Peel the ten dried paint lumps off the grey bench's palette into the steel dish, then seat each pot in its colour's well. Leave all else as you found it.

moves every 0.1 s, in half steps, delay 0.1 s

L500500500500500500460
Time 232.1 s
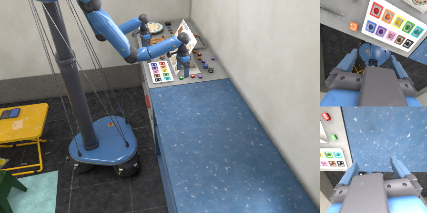C539 R527728613500600500536500407094e449689605 L465733706500600500536500407094e388698703

R488500490501498497500 L496490493502500495460
R472500474504494494500 L493474481504500489460
R454502456506492490500 L489456468507498483500
R439502443508488489500 L484442459510498475460
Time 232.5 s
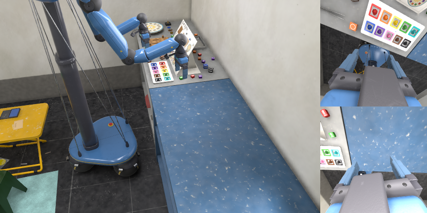C539 R523729609503600502539501408094e446691604 L464729704506600502536500407079e386698702

R429502437507486488500 L482436453511498472460
R427502433508486485500 L483434452511498472470
R430504434509486487500 L484436454511498472500
R431504436507488488500 L484436454511498472500
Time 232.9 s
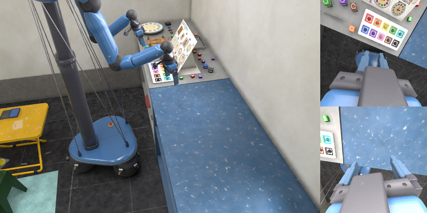C539 R507729594513599510548502412094e427697599 L460715693527596511538500407027e378699700

R431504436507488488500 L484434454511498472500
R429504437509486487500 L484434454511498472500
R428504435509486487500 L487442460510500475500
R428504435507486488500 L489454468508500480500
